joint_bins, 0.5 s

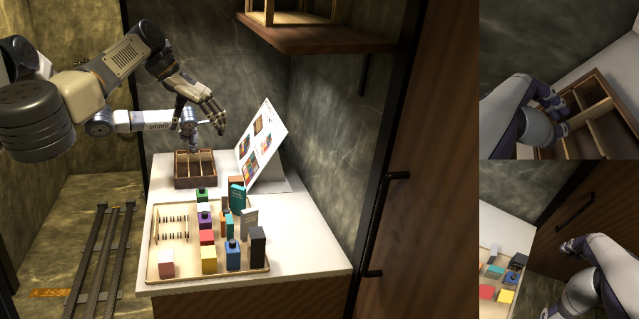R joints 92 4 -79 84 -126 93 -104, 587 90 447, 0 0 -100, 100 0 0, 96, tips 15 -12 123, 21 106 124, 4 106 125, -13 107 122, -28 104 102. L joints 18 36 11 58 -9 -79 83, 445 691 86, 2 4 -100, 24 -97 -3, 7, tips 15 -37 124, 24 -58 126, 6 -59 125, -10 -43 57, -22 -42 51. Torso joints 906. Base. Camera 743 -685 772, -6 88 -47, 100 8 1

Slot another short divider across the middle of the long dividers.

128 128 128 128 128 128 128 255 128 128 128 128 128 128 128 128 128 128 128 128 128 128 128 126 129 130 136 129 122 126 36 128 129 128 128 128 128 128 128 128 128 130 132 128 129 132 128 128 128 128
